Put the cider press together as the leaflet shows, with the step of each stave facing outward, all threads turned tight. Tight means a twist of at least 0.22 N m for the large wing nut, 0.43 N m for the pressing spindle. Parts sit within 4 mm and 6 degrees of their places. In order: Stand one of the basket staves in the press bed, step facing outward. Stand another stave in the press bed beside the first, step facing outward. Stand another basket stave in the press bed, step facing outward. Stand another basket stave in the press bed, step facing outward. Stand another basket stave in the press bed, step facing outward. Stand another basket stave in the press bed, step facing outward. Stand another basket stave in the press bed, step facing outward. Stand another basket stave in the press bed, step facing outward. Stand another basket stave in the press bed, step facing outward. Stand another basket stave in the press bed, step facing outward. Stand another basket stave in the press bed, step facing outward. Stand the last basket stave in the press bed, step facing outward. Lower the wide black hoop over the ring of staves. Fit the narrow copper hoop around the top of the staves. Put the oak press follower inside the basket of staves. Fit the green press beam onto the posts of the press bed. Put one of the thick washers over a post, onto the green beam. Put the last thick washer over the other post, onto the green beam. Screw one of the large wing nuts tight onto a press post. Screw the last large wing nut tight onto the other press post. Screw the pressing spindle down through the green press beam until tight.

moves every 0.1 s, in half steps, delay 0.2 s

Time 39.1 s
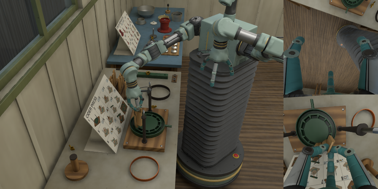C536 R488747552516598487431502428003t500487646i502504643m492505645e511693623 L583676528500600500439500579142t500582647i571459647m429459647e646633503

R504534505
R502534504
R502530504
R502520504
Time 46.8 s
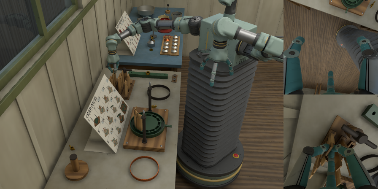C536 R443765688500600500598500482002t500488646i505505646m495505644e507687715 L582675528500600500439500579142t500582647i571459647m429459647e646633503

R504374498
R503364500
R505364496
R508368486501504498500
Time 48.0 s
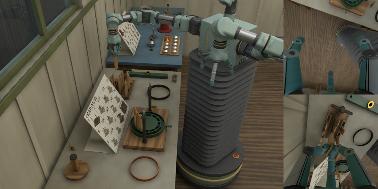C536 R451720667499600501592501461002t500487646i505505645m495505644e505671713 L583675528500600500439500579142t500582647i571459647m429459647e646633503

R551494375498540499500
R551494375498540499500
R551496375500538500500
R551494375500538500500
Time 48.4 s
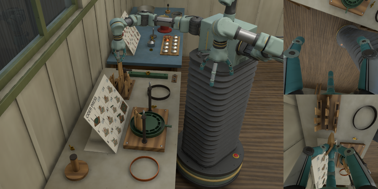C536 R460719646500600501580501440002t500487646i505505645m495505644e500672703 L582675528500600500439500579142t500582647i571459647m429459647e646633503

R553494376500538500500
R552494378498540499500
R552494378498540499500
R550494376498540499500
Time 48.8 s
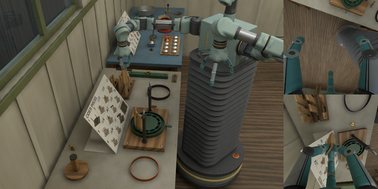C536 R468719623500600501563501423002t500487646i505505645m495505644e496674686 L583676528500600500439500579142t500582647i571459647m429459647e646633503

R550494376499540502500e501498384
R552494378499540502500e507492383
R552494378499538502500e514486380
R552494378500538500500e522490376
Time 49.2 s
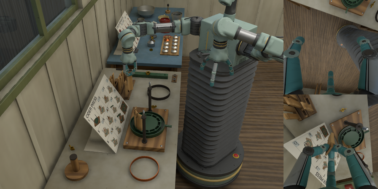C536 R477719601501600501543500410002t500487646i505505645m495505644e495675667 L583676528500600500439500579142t500582647i571459647m429459647e646633503

R552494378500538500500e531494375
R552494378500540500500e541492372
R552496378497540500500e547488374
R549494378497540500500
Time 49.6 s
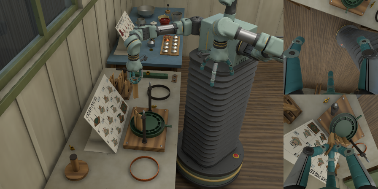C536 R486718579501600501520501402002t500487646i505505645m495505644e498673647 L583675528500600500439500579142t500582647i571459647m429459647e646633503

R549496383497538500500
R544510399499532502500
R535522422499526502500
R519522455
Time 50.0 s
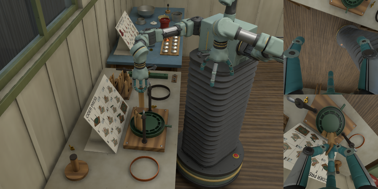C536 R494718557501600500496501400002t500487646i505505645m495505644e507671625 L583676528500600500439500579142t500582647i571459647m429459647e646633503

hold
hold
hold
hold
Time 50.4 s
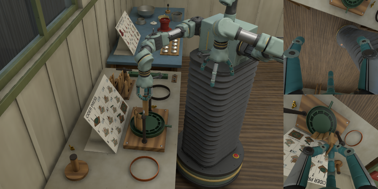C536 R499721546501600501484501401002t500487646i505505645m495505644e514672614 L583676528500600500439500579142t500582647i571459647m429459647e646633503

R503496502500500500500
hold
hold
R503512507502502501500
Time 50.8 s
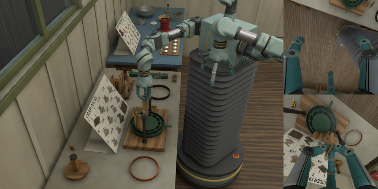C536 R499721546500600500485500401002t500487646i505505645m495505644e514672614 L583676528500600500439500579142t500582647i571459647m429459647e646633503

R503528510504502501500
R503556510504502501500
R503574507503502502500
R502592504502502501500
